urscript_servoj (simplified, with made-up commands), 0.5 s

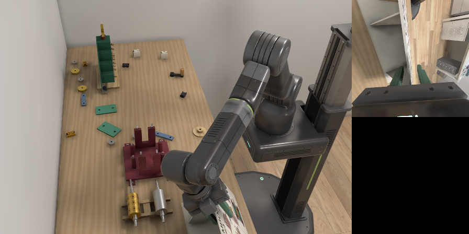R joints -48 51 52 28 91 137, 416 468 221, -50 14 -86, -86 0 50, 36. Torso joints 487. Base. Camera 655 1004 1097, -14 -73 -67, -98 18 2
servoj([-0.8422, 0.8938, 0.9133, 0.4821, 1.5929, 2.3997])
rq_move(172)
set_torso([0.487])
set_base([0.000, 0.000, 0.0000])

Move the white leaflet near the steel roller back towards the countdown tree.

servoj([-0.8446, 0.8904, 0.9177, 0.4765, 1.5860, 2.4003])
rq_move(255)
